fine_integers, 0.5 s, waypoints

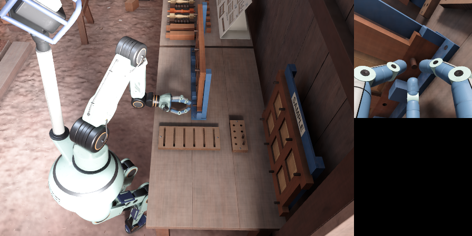R 470 -28 49, 74 -65 -14, -10 10 -99, 22, tips 0 -19 147, 16 9 146, -16 9 146. Base. Camera -199 -757 1289, 37 46 -81, 77 -63 0
47024,-2766,4853,-8278,18534,-16067,2159,0,-1894,14663,1639,914,14650,-1617,936,14646,0,0,0

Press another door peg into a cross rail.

43960,-7191,7466,-5752,21987,-14521,2225,0,-1862,14648,1676,922,14663,-1624,952,14643,5,-1,-1
